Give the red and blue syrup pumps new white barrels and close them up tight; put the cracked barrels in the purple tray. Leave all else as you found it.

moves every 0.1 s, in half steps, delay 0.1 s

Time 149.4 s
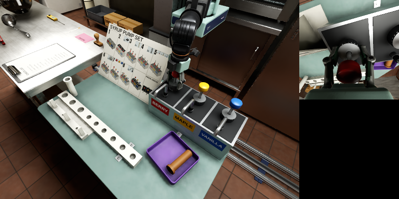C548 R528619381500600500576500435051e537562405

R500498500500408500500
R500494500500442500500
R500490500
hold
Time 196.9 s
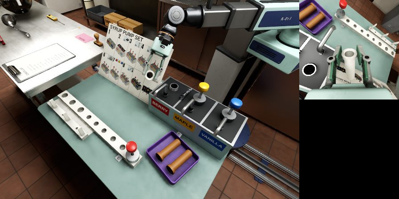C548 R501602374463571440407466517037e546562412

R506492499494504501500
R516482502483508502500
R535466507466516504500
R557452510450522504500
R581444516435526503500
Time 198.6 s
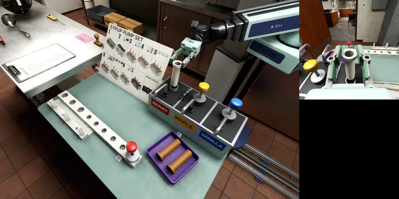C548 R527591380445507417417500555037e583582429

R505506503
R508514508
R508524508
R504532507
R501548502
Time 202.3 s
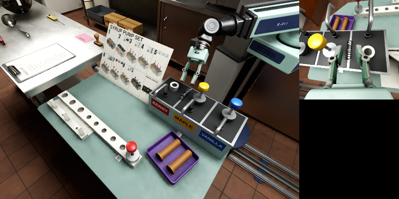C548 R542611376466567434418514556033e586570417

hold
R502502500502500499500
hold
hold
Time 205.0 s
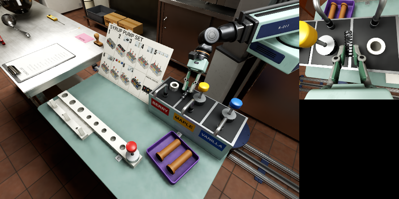C548 R542620374468571438419513557019e585575415

R490456506520458538500
R486462507528440552500
R483470510536430564500
R483474510539424569500
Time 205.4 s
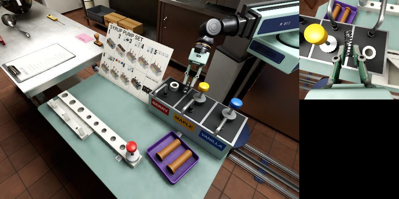C548 R541612375468572438407488535019e583569415

R485478513540424572500
R487478511542424572500
R487478511542424572500
R489478512544424573500
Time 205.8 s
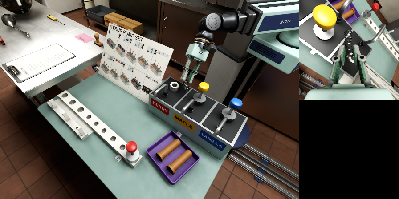C548 R538608377465572440416448487019e583566416

R489480512544424573500
R489480512544426573500
R489480512546426571500
R486480513548426572500
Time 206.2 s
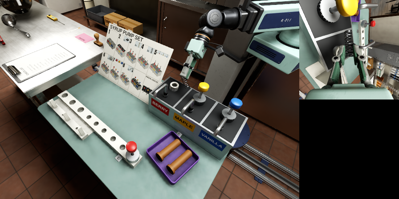C548 R536605379461571441459429442019e583564417

R486480513548426572500
R486480513549426570500
R486480513551426568500
R485480513554426567500
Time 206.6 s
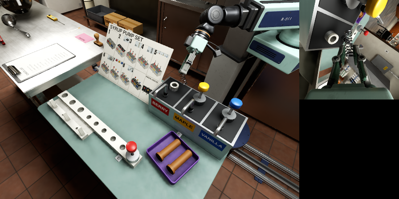C548 R534601381456569443517444419019e583562418

R485482511554426565500
R485486511551430562500
R487498509541442549500
R490510506529458534500
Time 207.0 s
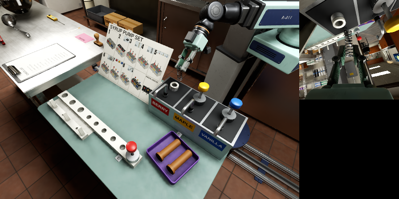C548 R531598383454569445565484426019e582560419

R493526502516476518500
R498536501
R500530500
R500516500502500500500
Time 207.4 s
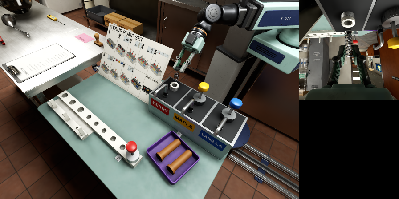C548 R530603384454569445576499435019e581564419

hold
R500500500
hold
hold
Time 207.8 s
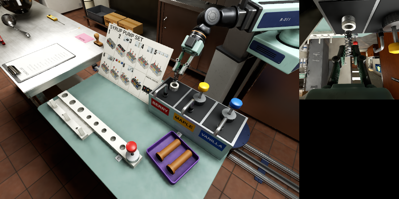C548 R530604384454570445576500435019e581564419

R500508498498500500500
R500516498496500499500
R500526498
R500532500
R500540500
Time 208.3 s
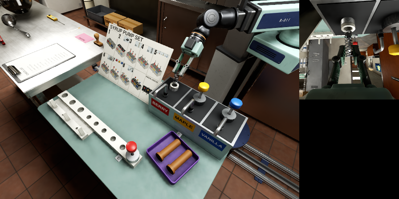C548 R530607384454569444576499435019e581567419

R500546500
R500548500
R500546500
R500530500
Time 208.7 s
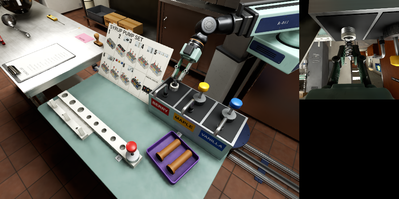C548 R530614384454569444576498435019e581573419

R500516500
hold
hold
hold
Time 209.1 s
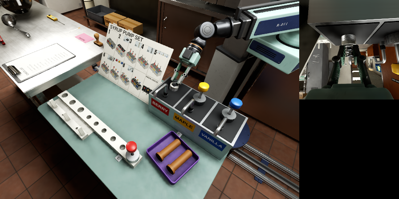C548 R530617384454569444576499435019e581575419

R500500500500500500515
hold
hold
hold
R500496500
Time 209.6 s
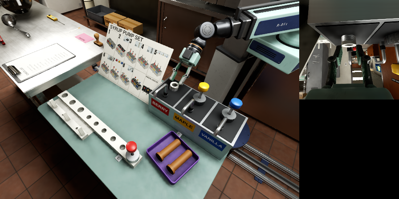C548 R530617384454569444576499435034e581575419

R500482500
R500462498
R496430493
R488406483505498497530
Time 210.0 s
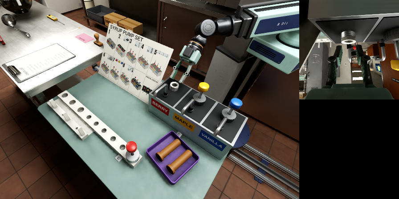C548 R530610383454569444576499435034e581570419

R468404453513496491500
R447420421522496487500
R428450392529494482500
R419476377534494479500
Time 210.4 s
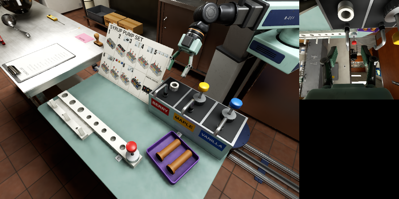C548 R523598372460577451578500437064e570555406

R414496372534492478500
R414508370535492476500
R414518372535492476500
R416524372535492476500
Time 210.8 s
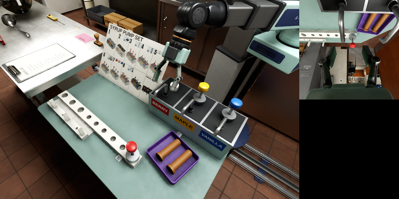C548 R507599348475592469581502441064e547549379

R418532373533492475500
R419540375532490477500
R421552378530490477500
R423562384530490477500
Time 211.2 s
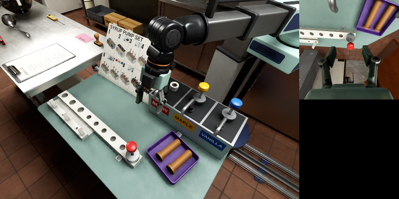C548 R494606327489599487584502446064e525550350

R431578395526492478500
R443590412523494483500
R461586441515496489500
R479570468508498494500
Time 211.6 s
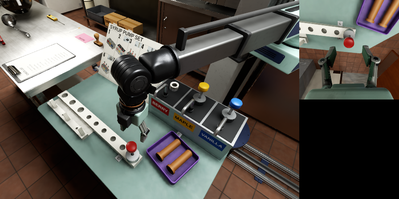C548 R486618313499600499586500449064e507562327

R493540488
hold
R500504500
hold
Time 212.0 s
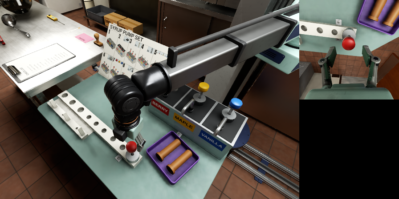C548 R485624312500600500586500450064e506566325

hold
R500516500
R500538500
R498574500
R498600500
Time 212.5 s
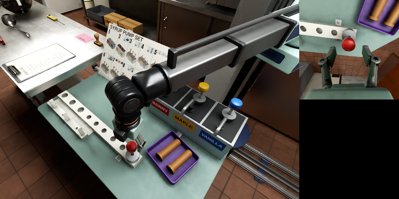C548 R485629312500600500586500450064e506571325

R500610500
R500600500
R500578500
R500554500
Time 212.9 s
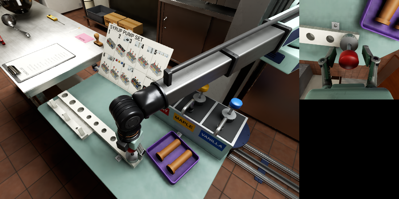C548 R484644312500600500586500450064e505586325

R500530500
hold
hold
hold
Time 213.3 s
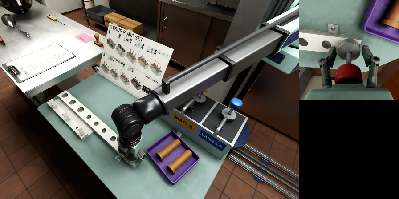C548 R484650312500600500586500450064e505590325

R500500500500500500476
hold
hold
hold
hold
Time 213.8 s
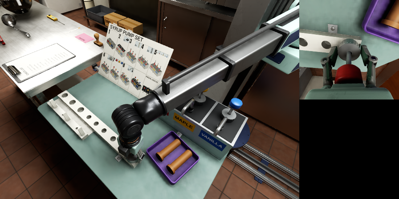C548 R484650312500600500586500450051e505590325

hold
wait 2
R500480500
R500456500
R500416500
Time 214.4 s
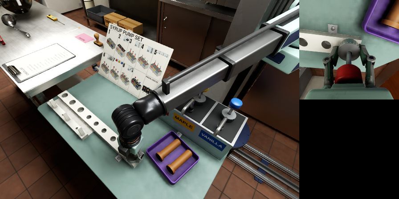C548 R484647312500600500586500450051e505587325

R501386502
R506368508
R516368518500498498500
R539376544499492496500
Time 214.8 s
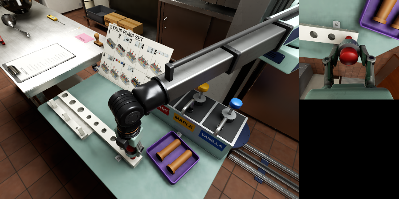C548 R485630312500600500586500450051e506570327

R563384571498488491500
R583394590499486487500
R595402599498486485500
R598410602498486483500
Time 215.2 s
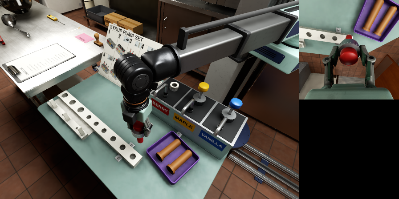C548 R495611324505600499589495455051e515553339

R600412605496484483500
R597416608496484483500
R594418612497484487500
R588424620498484491500
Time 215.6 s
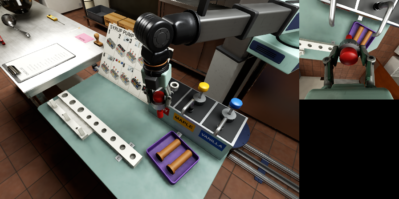C548 R511596342515599498592486464051e527541357

R582432629498482500500
R569452640500480510500
R555476645501480521500
R538514629504482526500
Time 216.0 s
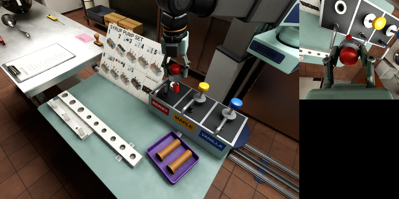C548 R525585367512599498596488475051e541534378

R522548602504486526500
R510564562504490517500
R501562529
R500540508
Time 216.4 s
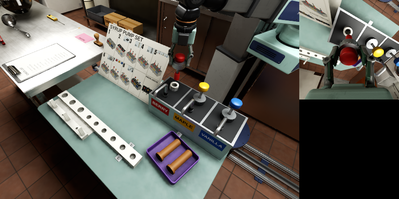C548 R528593381501600500598499482051e551541389

hold
hold
hold
R500510498
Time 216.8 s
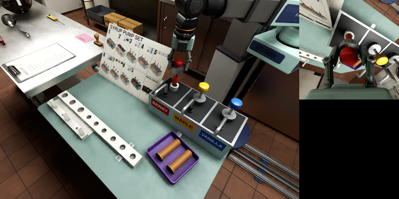C548 R528597381500600500598500482051e551543389

R501522496
R501536496
R500546498
R500564500
